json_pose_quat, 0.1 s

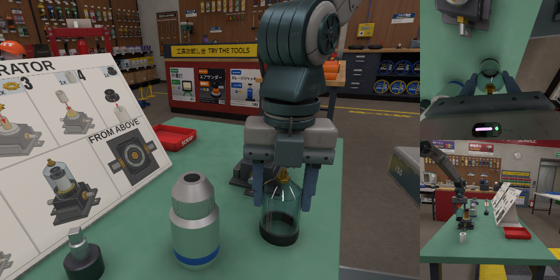R 487 262 864, 0 -1 -100, -100 1 0, 57. Camera 518 579 1085, 21 -90 -38, -98 -22 -3
{"arm": {"position": [0.487, 0.262, 0.864], "rotation": [0.004, 0.705, -0.709, 0.003], "gripper": 0.057}}

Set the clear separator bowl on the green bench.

{"arm": {"position": [0.487, 0.262, 0.863], "rotation": [0.005, 0.705, -0.709, 0.003], "gripper": 0.078}}
